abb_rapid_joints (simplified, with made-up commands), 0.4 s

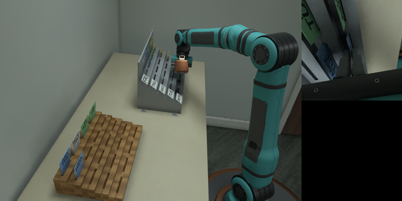R joints 59 7 104 4 76 -146, 399 -523 94, 0 13 -99, -100 6 1, 6. Base. Camera 473 739 812, 5 -82 -58, -99 -9 4
MoveAbsJ [58.5,6.7,103.5,4.1,76.1,-146.1], v10, fine, tool0;
g_MoveTo 6.5;
Set_base [0.0,0.0,0.0];

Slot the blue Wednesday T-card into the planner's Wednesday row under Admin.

MoveAbsJ [56.6,4.2,100.9,4.2,81.0,-143.9], v150, fine, tool0;
g_MoveTo 8.2;
Set_base [0.0,0.2,0.0];
